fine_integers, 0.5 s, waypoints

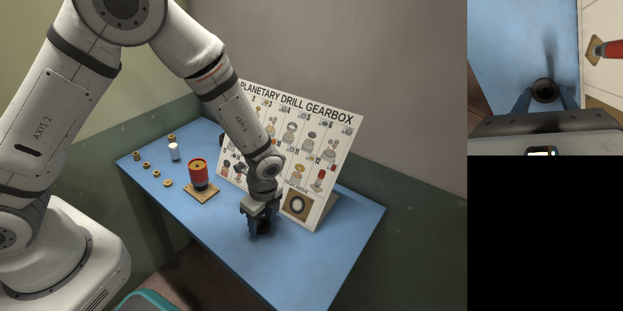R 416 -319 19, -1 -1 -100, 96 -27 0, 54. Base. Camera 35 -482 593, 66 42 -63, 51 -86 -3
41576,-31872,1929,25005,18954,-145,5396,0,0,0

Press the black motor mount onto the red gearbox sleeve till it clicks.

41759,-30731,4438,24326,19812,-143,4234,15,0,0
